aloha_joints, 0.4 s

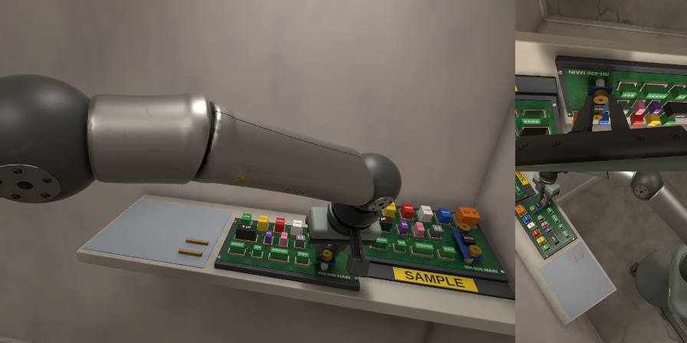R joints 37 65 30 48 3 63 101, 744 -216 56, 30 40 -86, -80 61 0, 21. Torso joints 509. Base. Camera 323 -486 401, 61 70 -37, 77 -63 6
[0.645, 1.140, 0.521, 0.832, 0.049, 1.107, 1.763, 0.19, 0.509, 0.000, 0.000, 0.000]

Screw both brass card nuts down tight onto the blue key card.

[0.588, 0.934, 0.343, 1.201, 0.140, 0.658, 2.255, 0.00, 0.509, 0.000, 0.000, 0.000]
